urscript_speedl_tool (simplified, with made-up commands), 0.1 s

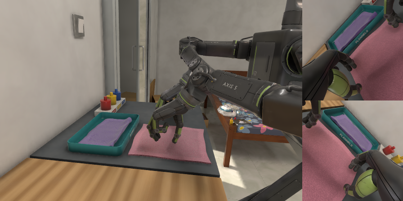R 80 288 772, -2 100 0, -100 -2 -5, 40, tips 15 19 124, 24 74 125, 6 75 125, -10 40 66, -21 39 60. L 52 287 584, -1 100 0, 94 1 -35, 40, tips 15 -19 124, 24 -74 126, 7 -74 125, -10 -40 66, -21 -39 60. Base. Camera 346, 1 28 96, 100 -2 0

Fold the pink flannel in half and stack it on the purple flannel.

right: speedl(in_tool([0.005, -0.004, 0.079, 0.00, 0.00, 0.00]), a=5)
right: rq_move(149)
right: set_thumb([0.000, 0.000, 0.000])
right: set_index([0.000, 0.000, 0.000])
right: set_middle([0.000, 0.000, 0.000])
right: set_ring([0.000, 0.000, 0.000])
right: set_little([0.000, 0.000, 0.000])
left: speedl(in_tool([0.007, 0.000, 0.081, 0.00, 0.00, 0.00]), a=5)
left: rq_move(149)
left: set_thumb([0.000, 0.000, 0.000])
left: set_index([0.000, 0.000, 0.000])
left: set_middle([0.000, 0.000, 0.000])
left: set_ring([0.000, 0.000, 0.000])
left: set_little([0.000, 0.000, 0.000])
set_base([0.000, 0.000, 0.00])
